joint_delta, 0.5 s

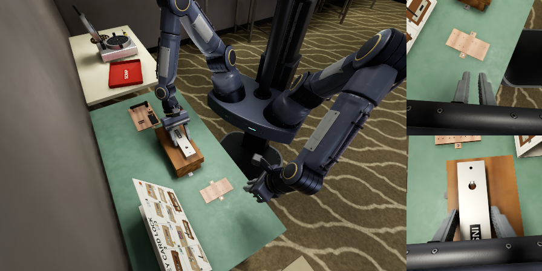R joints -7 35 -23 122 61 27 44, 417 -157 93, 21 48 -85, 92 -40 1, 53. L joints 10 33 -2 98 13 53 67, 467 192 152, -3 -50 -86, -100 7 0, 13. Torso joints 435. Base. Camera 805 263 783, -51 -40 -76, -60 80 -1

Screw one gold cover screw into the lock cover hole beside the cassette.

R429455432489388555596499 B500500500
